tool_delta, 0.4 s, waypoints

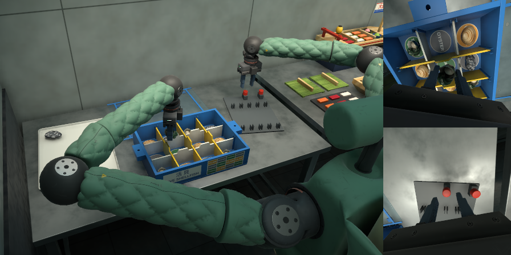R 310 837 1450, 0 100 0, 91 0 41, 44. L -53 806 998, -1 100 0, 2 0 100, 37. Base. Camera 929, 2 61 79, 100 -4 0

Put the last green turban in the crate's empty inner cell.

R500500500 L471504509501499487497
